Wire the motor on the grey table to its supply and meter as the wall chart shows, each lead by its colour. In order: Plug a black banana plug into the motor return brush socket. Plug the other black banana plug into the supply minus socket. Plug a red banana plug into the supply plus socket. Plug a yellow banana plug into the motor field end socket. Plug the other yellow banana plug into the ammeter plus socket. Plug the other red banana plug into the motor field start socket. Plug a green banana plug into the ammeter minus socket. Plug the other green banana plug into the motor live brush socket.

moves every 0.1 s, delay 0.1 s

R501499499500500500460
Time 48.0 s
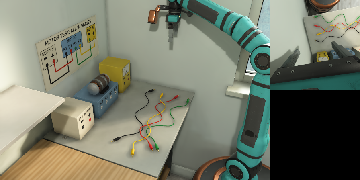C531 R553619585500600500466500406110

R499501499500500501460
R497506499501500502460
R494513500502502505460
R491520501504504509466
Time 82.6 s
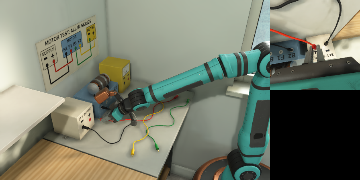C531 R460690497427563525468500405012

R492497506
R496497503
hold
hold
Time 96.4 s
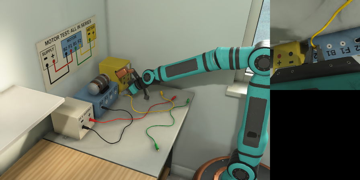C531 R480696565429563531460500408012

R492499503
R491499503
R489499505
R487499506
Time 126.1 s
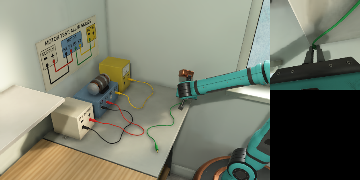C531 R575699567516563576402500521012

R460482514501478500500
R457488514501478501500
R456491514500477501500
R456494514500477501500
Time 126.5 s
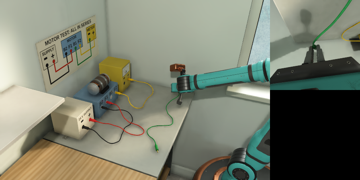C531 R560693572496563578400501494012

R456496514500477501500
R456496514500478501500
R456496513500478501500
R456497513500478501500
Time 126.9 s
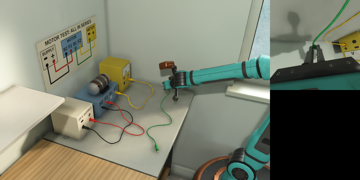C531 R544692577474563573406500467012

R456497512500477501500
R457497512500478500500
R458497511500478500500
R463497510500481501500
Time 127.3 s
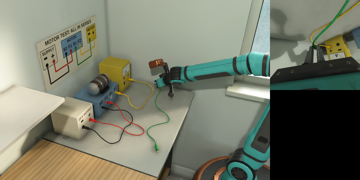C531 R528691581456563563418501442012

R468497509500484501500
R473497508500486501500
R474498507500486500500
R475497507501486501500
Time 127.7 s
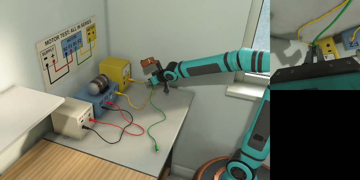C531 R517691585444563553432500427012

R474497506500486501500
R473497507500486501500
R469497507500484500500
R468497507501484500500
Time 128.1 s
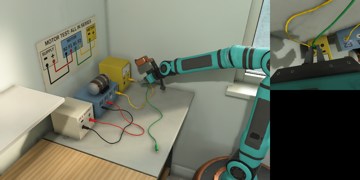C531 R507690588435563542445500416012

R472496506500486501500
R479496505500490501500
R488497503
hold
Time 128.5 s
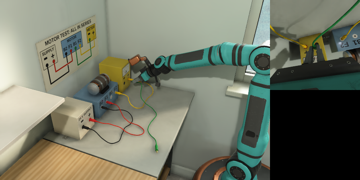C531 R497690590429563531460500409012

hold
hold
R499504499
R497509500
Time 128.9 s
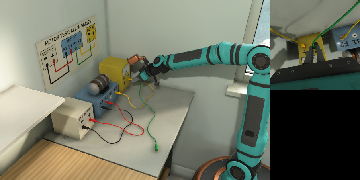C531 R496690590429563531460500408012

R494515502
R491517503
R490513504
R490506504
